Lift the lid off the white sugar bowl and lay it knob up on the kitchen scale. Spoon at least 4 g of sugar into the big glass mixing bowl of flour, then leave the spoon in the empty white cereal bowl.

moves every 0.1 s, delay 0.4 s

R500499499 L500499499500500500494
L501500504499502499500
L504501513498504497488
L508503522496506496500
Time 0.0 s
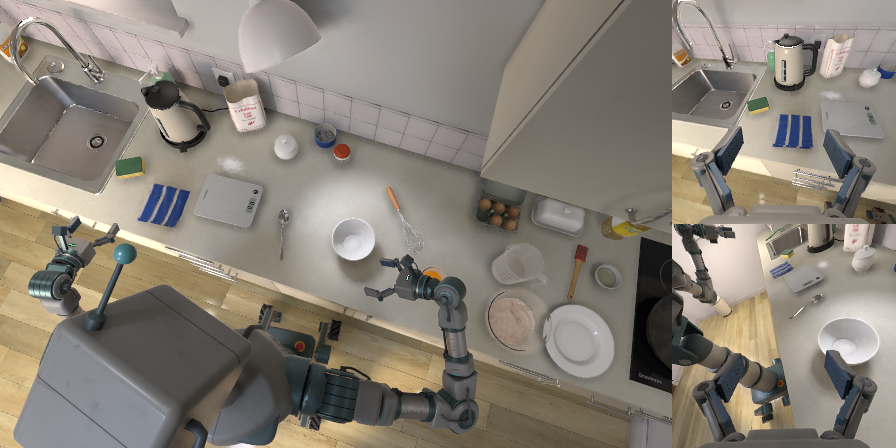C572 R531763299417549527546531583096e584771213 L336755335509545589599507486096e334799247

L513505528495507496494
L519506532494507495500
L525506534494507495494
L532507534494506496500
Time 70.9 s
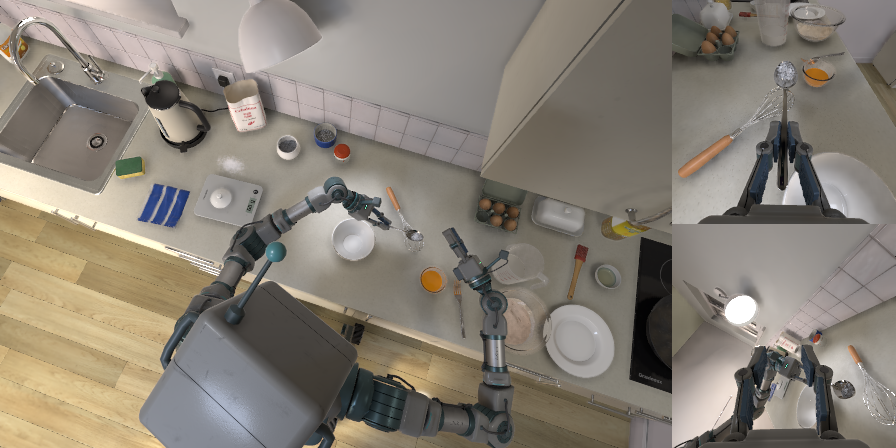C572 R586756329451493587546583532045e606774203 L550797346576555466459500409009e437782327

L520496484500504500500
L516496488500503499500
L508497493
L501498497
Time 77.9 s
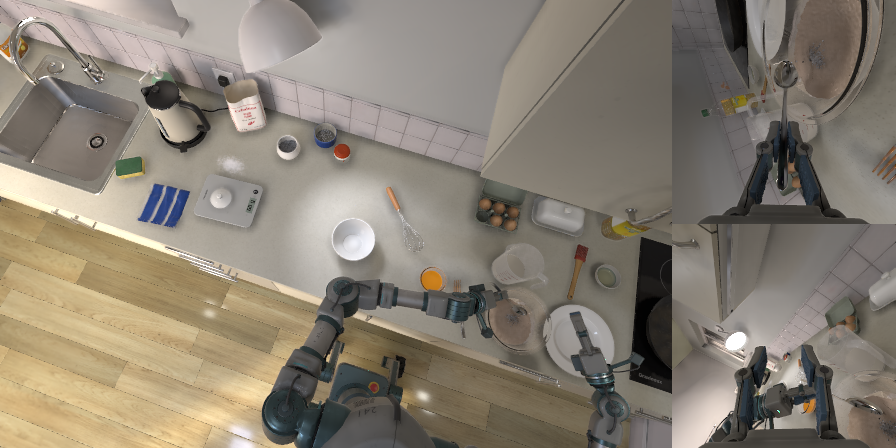C572 R665756270475493597552583519045e653775144 L635793287583552520446584502009e509769285

hold
R497497499 L498498500
hold
hold
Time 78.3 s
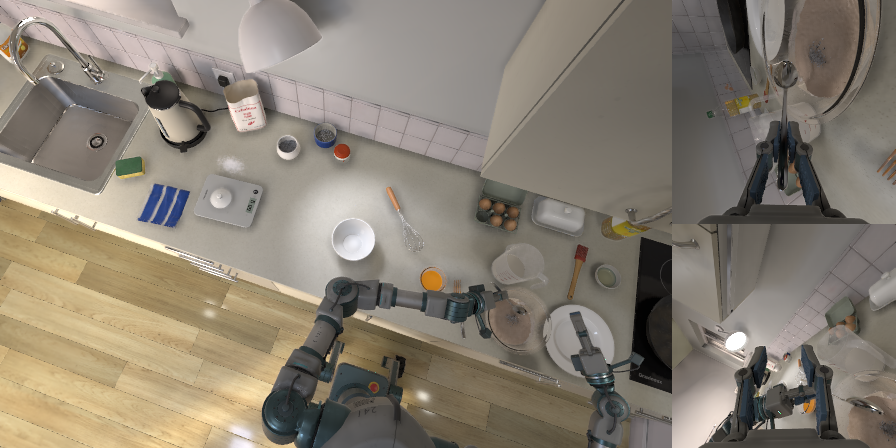C572 R665756270475493597552583519045e653775144 L635793287584551521447585505009e508770285

hold
L494494500498497500500
L488490501496494500500
L483486503494490501500
L481483504493488501500
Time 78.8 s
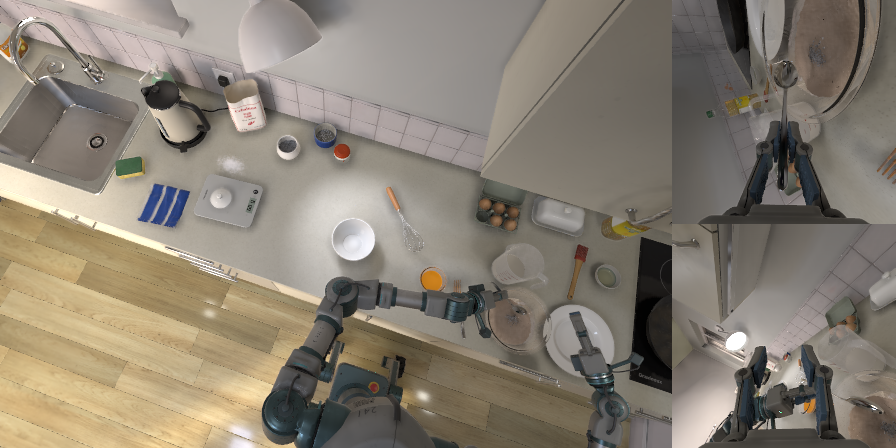C572 R665755270475493597552583519045e653775144 L635793288584551521447585505009e508770285

L478482504492486501500
L476483506491485501500
L473486511491486501500
L468489515492487501500
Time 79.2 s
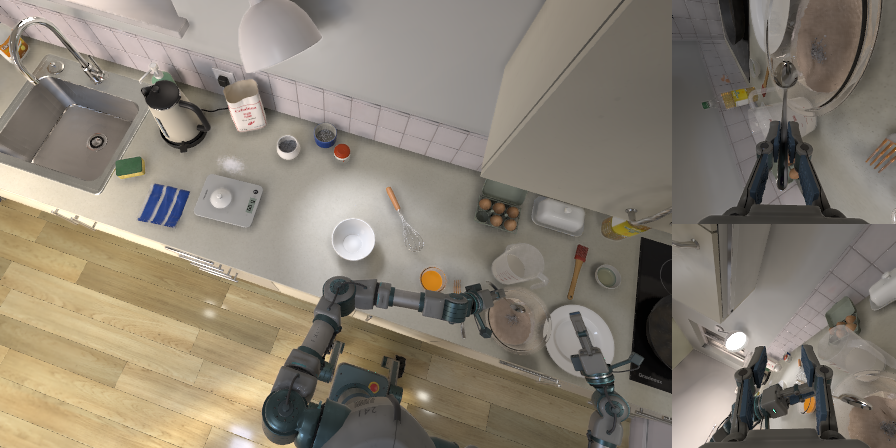C572 R665755270475493597552583519045e653775144 L631790289581553525447584495009e506770286

L464493520493488501500
L461496525493488501500
L460498526493488501500
L460499527493488501500
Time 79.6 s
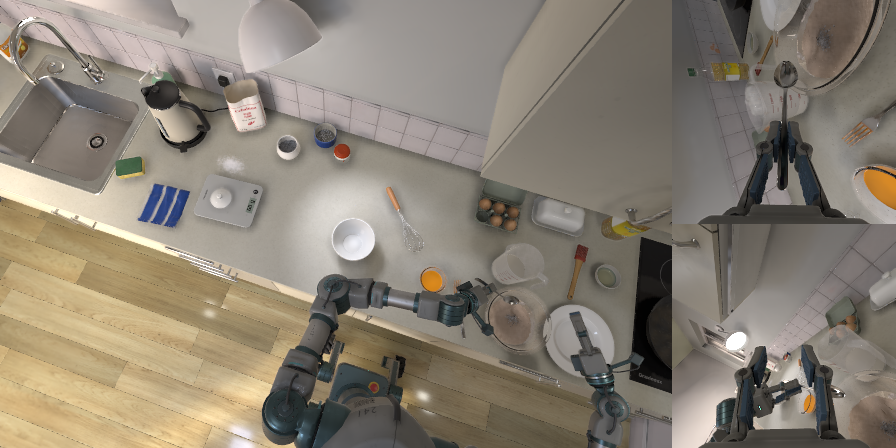C572 R665755270475493597552583519045e653775144 L621783292574558534448581474009e502770288

L460499527493489501500
L460498526493489501500e477502503
L460497526493489501500
L460497526493489501500
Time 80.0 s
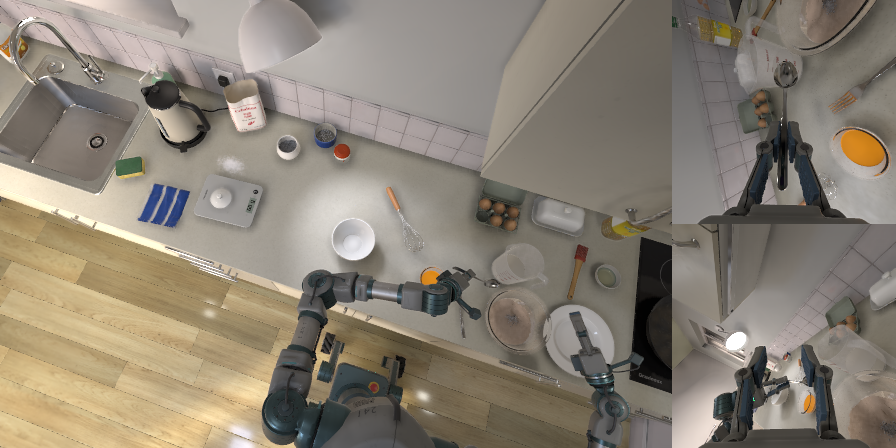C572 R665755270475493597552583519045e653775144 L605782302566563540453577456009e491771291

L461497526493489501500
L461497525493489501500
L461497525494489501500
L461496525494489501500
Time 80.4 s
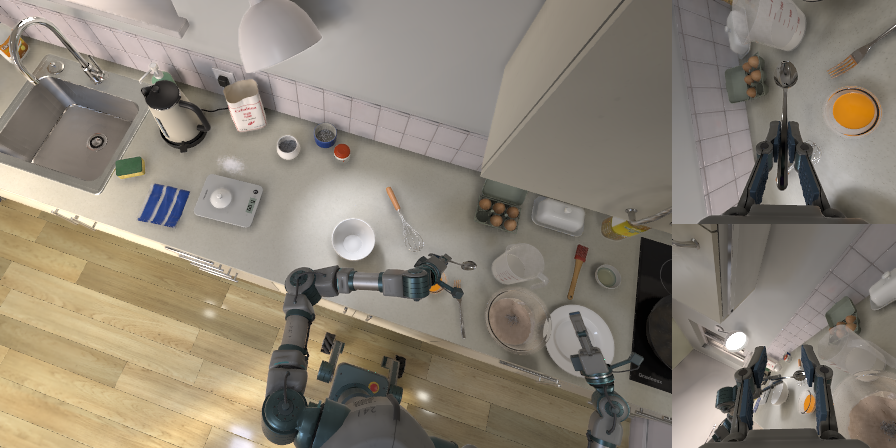C572 R665755270475493597552583519045e653776144 L588782314559569543461570441009e480771292

L462497525493489501500
L461496525493489501500
L461495525494489501500
L462496524494489501500
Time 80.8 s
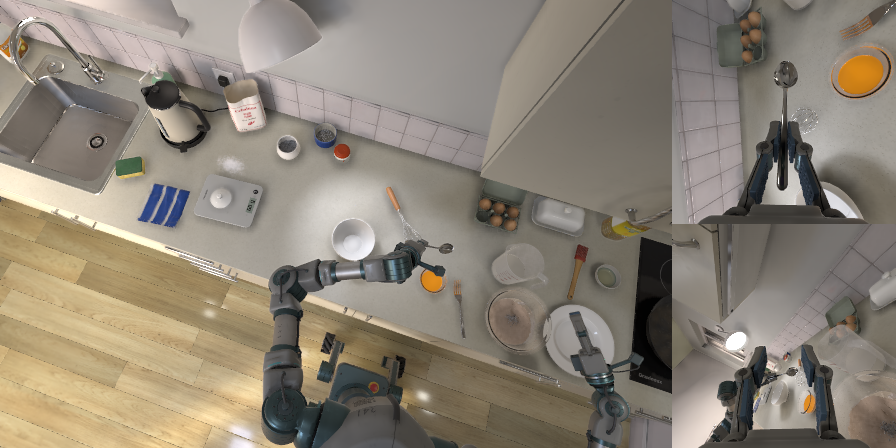C572 R665755270475493597552583519045e653776144 L572781326550574545470563428009e469769293

L462495524494489501500e488496499
L462495524494489501500
L462496525493489501500
L463495524493490501500
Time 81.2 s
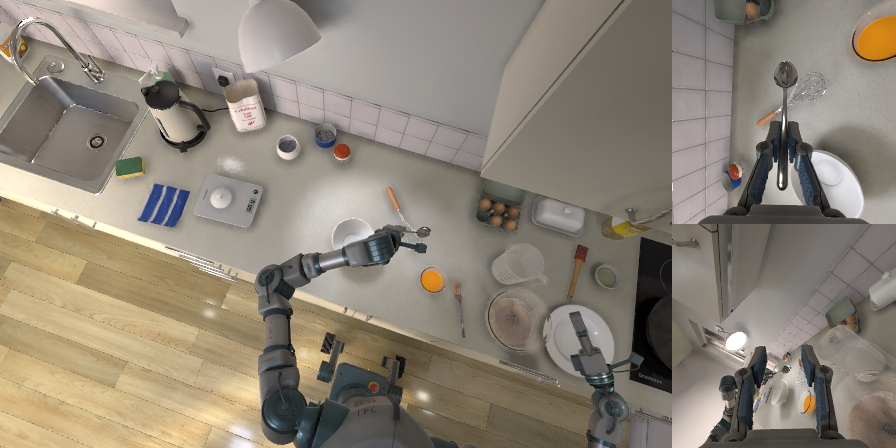C572 R665755270475493597552583519045e653776144 L555780338541580544482555418009e460766293

L462495524494490501500
L462495523494489501500
L461495524494489501500
L462495524494489501500
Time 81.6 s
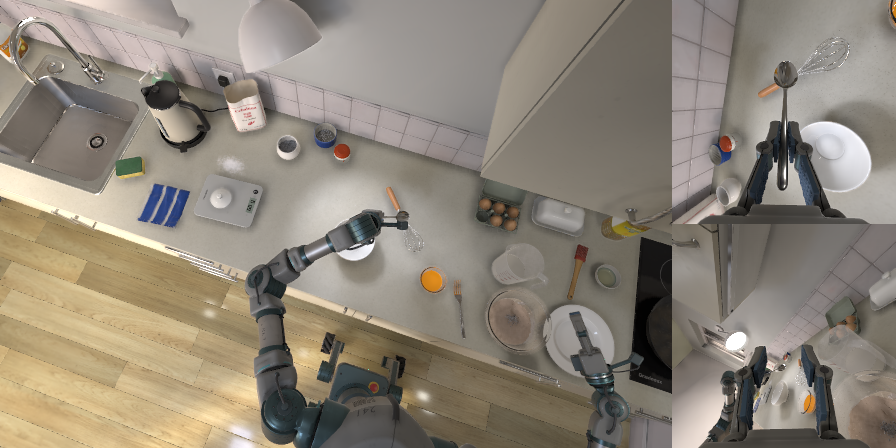C572 R665755270475493597552583519045e653776144 L540779349533585542495546411009e454764293

L462494524494489501500
L462494524494490501500
L464495522494490501500
L467495520495490501500
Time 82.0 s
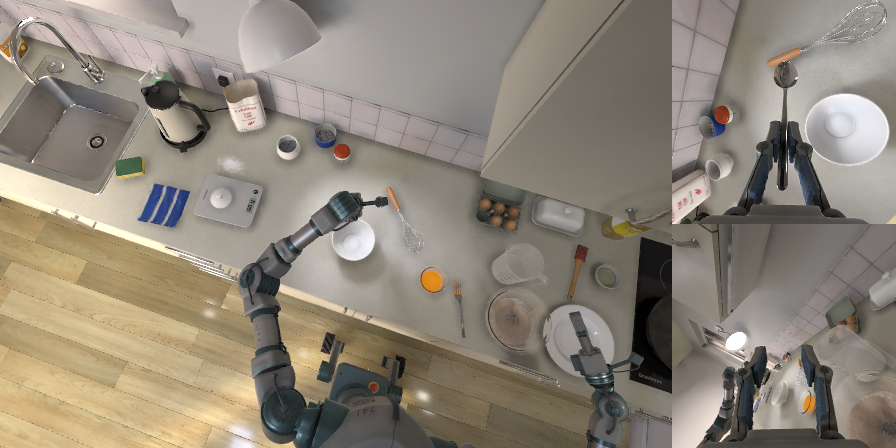C572 R665755270475493597552583519045e653776144 L523778360525589538509536407009e450759293

L474496516496492501500
L480496512497494501500
L489497506
hold
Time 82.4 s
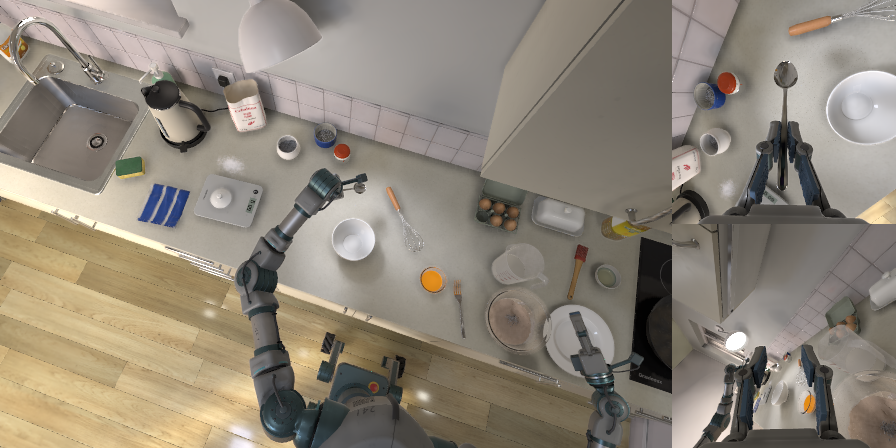C572 R665755270475493597552583519045e653776144 L508776371518593532523527407009e450753295

L499499499
hold
hold
hold
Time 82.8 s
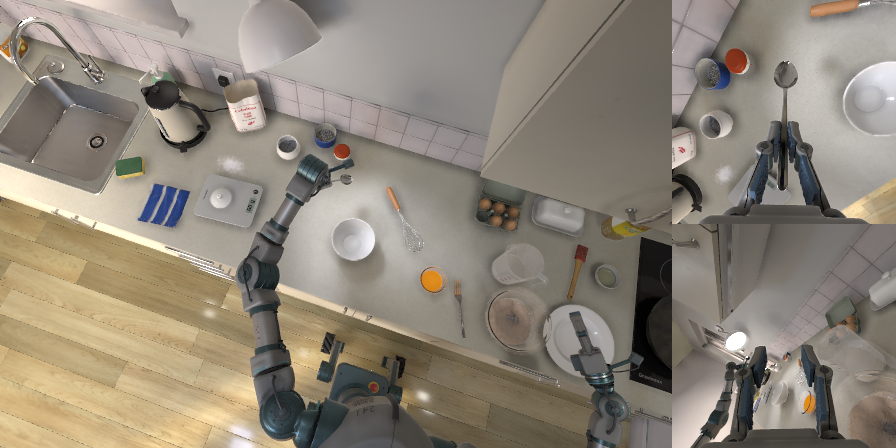C572 R665755270475493597552583519045e653776144 L499775377514595528531523408009e452749296

B501503500
B504511500
L498499500500500499500 B508522500
B512533499
B515543499
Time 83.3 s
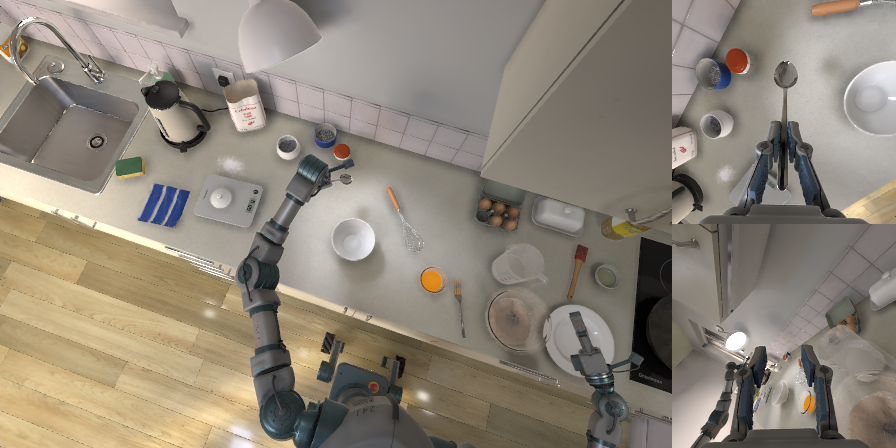C572 R665755270475493597552583519045e653776144 L499775377514595529531523408009e452749296

B518552499
B521557500
B522559500
B522560499
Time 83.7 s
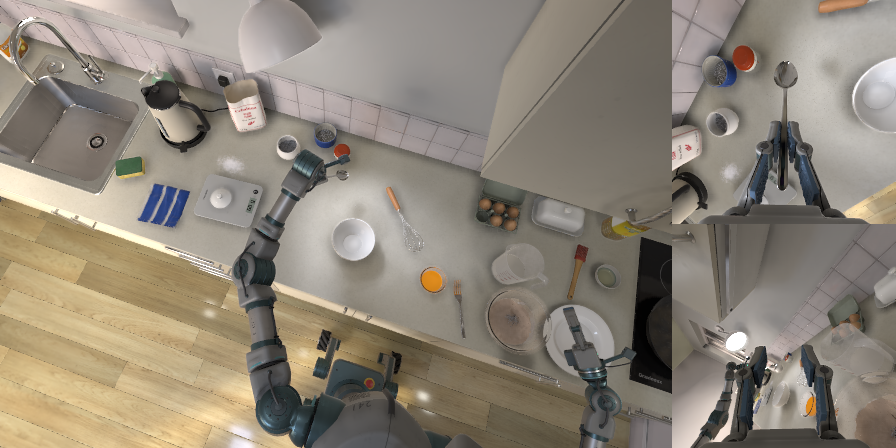C572 R660756275475493597551584520045e646775149 L494774382514595529531524408009e444750301

B521558499
B520554500
B518548500
B515541499
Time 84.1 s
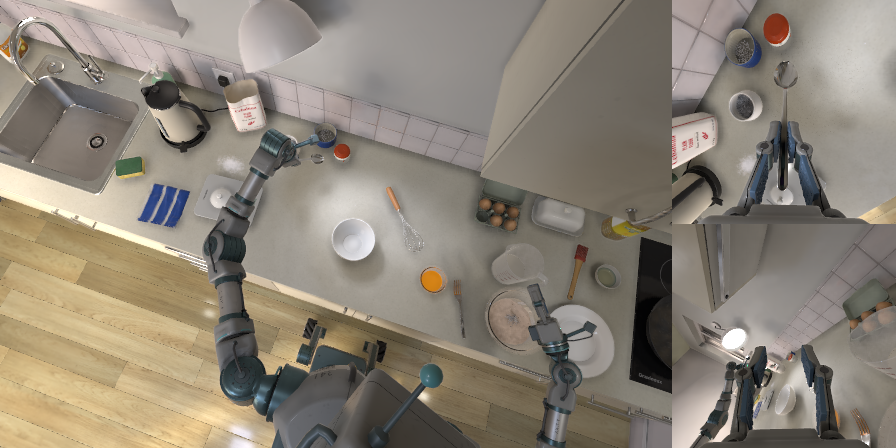C572 R636755291475493597552583519045e626775164 L471775399515595529531523408009e424750317

B511532500
L504496496 B507522500
B503510500
hold
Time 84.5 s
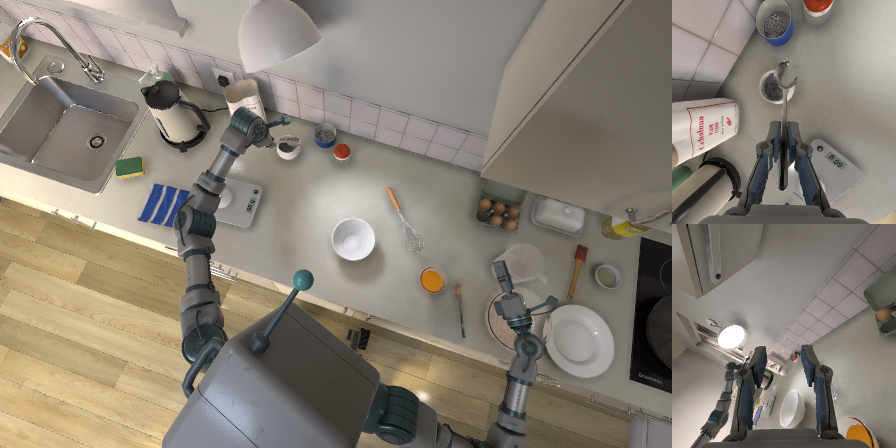C572 R616755307475494597552583519045e605776180 L451776415515595528531523408009e404749333

hold
hold
hold
hold
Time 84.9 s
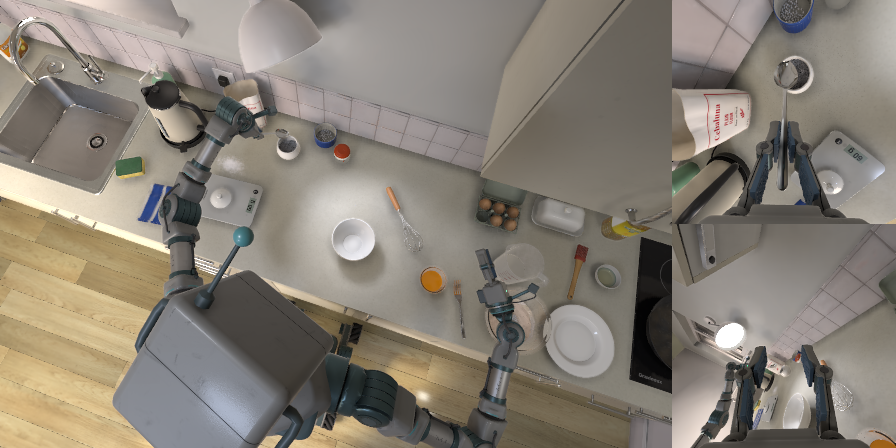C572 R607755313475494597552583519045e596776186 L442776421515595528531523408009e396749340

R495497501500500499500
hold
hold
hold
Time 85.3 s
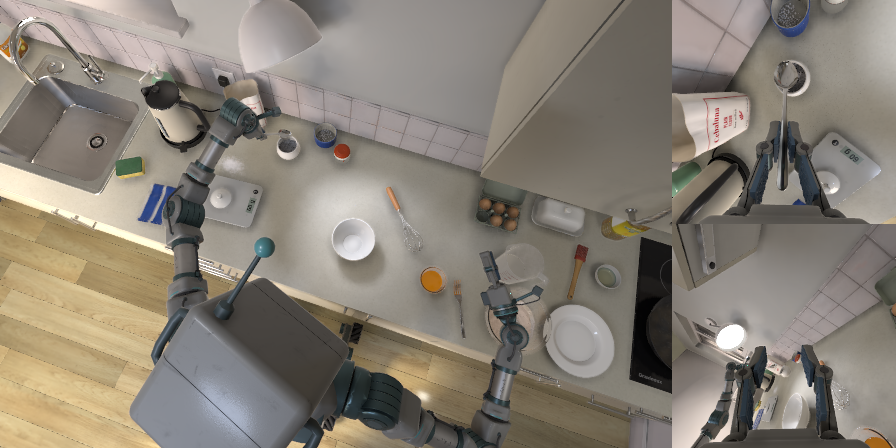C572 R610756312476493597552584519045e597776186 L445775420514595529530523408009e397749339

L501504499
L502510498
L502514498
L502512499500501500500
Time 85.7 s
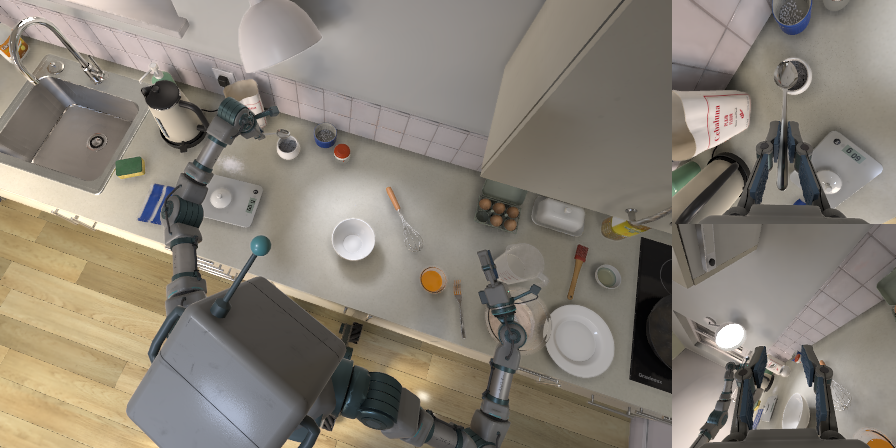C572 R608755313475493597552583519045e596776186 L443775421515595529531523408009e396750339

L501507499
L499501499
hold
hold
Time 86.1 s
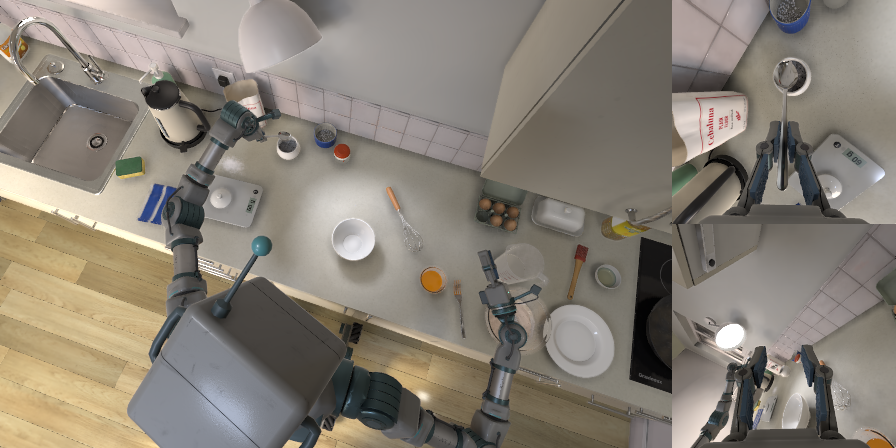C572 R609755313476493597552583519045e596776186 L445779420515595529531523408009e396752339

hold
hold
L501500497501498504500
L503501495501497509500
L505503494501497513500
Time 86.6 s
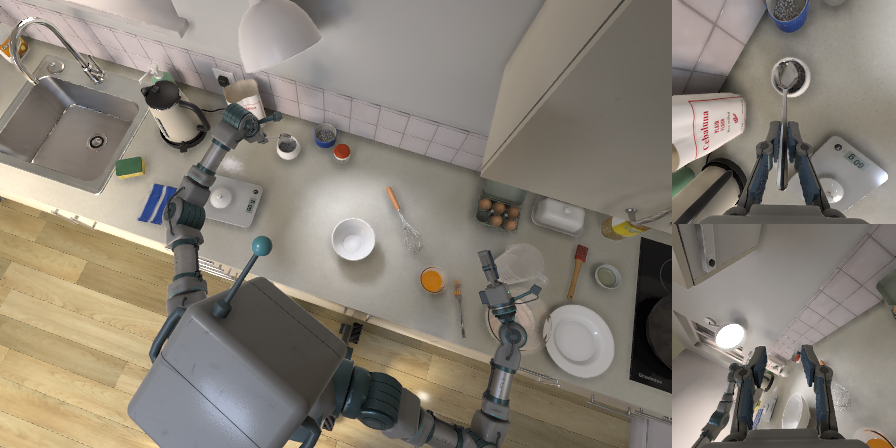C572 R609755313475493597552583519045e596776186 L445781420515595528530523407009e396752339

L506504494500496516500
L509506494500495517500
L510507496500494517500
L511508498500494517500
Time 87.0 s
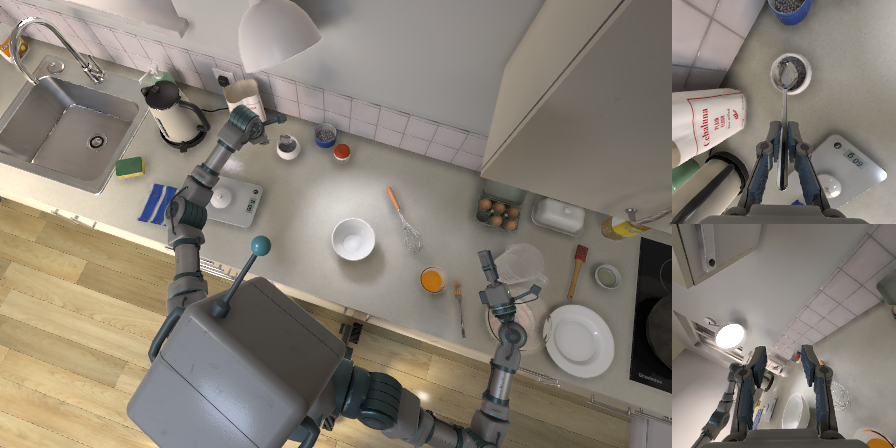C572 R609755313476493597552583519045e596776186 L446782419506595530530527408009e398752339

L511509500499494516500
L509511502499495513500
L505511503499497508500e531494500
L501511503e518496500
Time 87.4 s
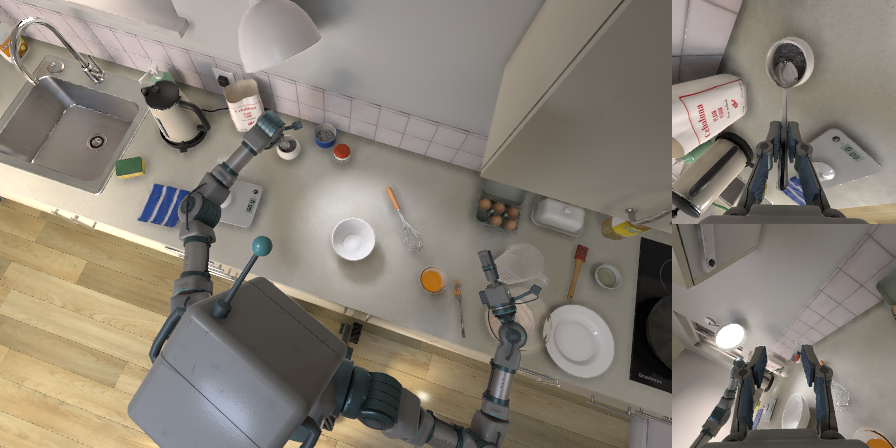C572 R609755313476493597552583519045e596776186 L451786418479593529529534411009e408750341

L497510502
L494510502501502496500
L492509502501503492500
L490507503500504487500
